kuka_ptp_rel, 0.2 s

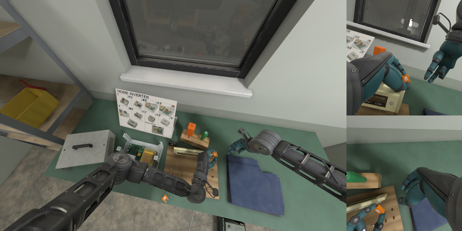R joints 83 66 -106 113 72 -64 94, 449 -262 182, -33 43 -84, 67 -52 -53, 24, tips 15 28 124, 24 67 125, 6 66 125, -10 40 66. L joints 39 7 -101 94 -43 -81 150, 412 -178 171, 57 -65 -50, -82 -44 -37, 14, tips 15 -27 124, 15 -66 125, 7 -44 64, -10 -43 56. Torso joints 478. Base. Head 11 59. Camera 227 13 826, 51 10 -86, 20 -98 0

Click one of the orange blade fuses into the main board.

R: PTP_REL {A1 -1.81, A2 1.97, A3 1.18, A4 0.29, A5 4.15, A6 4.33, A7 0.93}
R: GRIP(23.9)
L: GRIP(0.0)
